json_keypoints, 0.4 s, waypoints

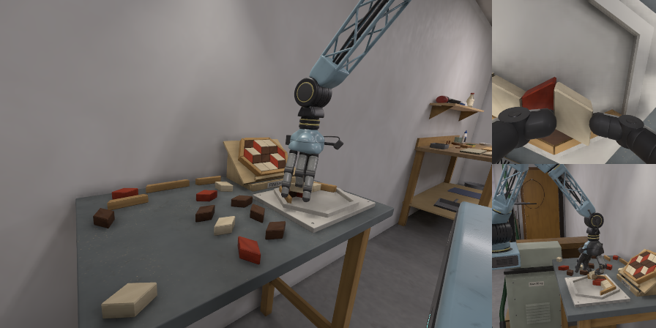R 532 -273 70, -2 1 -100, -36 93 2, 30, tips 0 -29 158, 30 96 176, 0 25 160, -30 95 176. Base. Camera 183 343 295, 68 -69 -24, -70 -71 7
{"arm": {"points": [533.6, -274.6, 189.6, 540.8, -296.5, 69.2, 522.4, -249.7, 70.1], "thumb": [0.0, -28.8, 158.1], "index": [30.3, 96.3, 176.0], "middle": [0.0, 24.8, 160.1], "ring": [-30.3, 95.1, 176.0]}, "base": [0.0, 0.0, 0.000]}

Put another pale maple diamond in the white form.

{"arm": {"points": [536.8, -275.2, 168.8, 540.7, -289.8, 48.4, 527.7, -256.8, 49.2], "thumb": [0.0, -26.8, 157.1], "index": [30.3, 103.5, 171.5], "middle": [0.0, 20.0, 157.4], "ring": [-30.3, 104.0, 171.7]}, "base": [-0.4, 0.0, 0.000]}
